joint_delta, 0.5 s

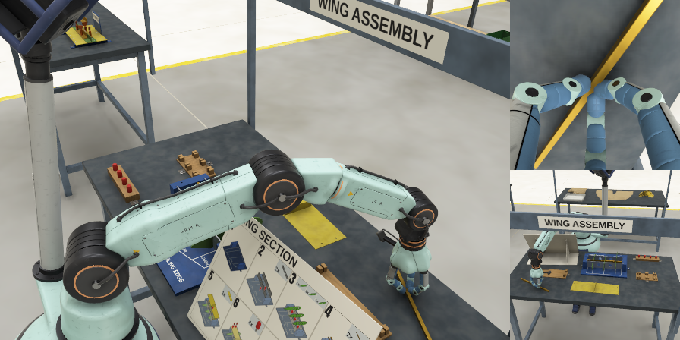R joints 16 56 52 2 57 6, 651 -197 15, 10 -4 -99, 92 -39 11, 3, tips 0 -13 146, 4 5 145, -7 5 144. Torso joints 264. Base. Camera -125 -774 939, 42 73 -54, 87 -50 1

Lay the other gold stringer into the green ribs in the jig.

R494457542498501504515t500522487i477483480m523486482 B500500500
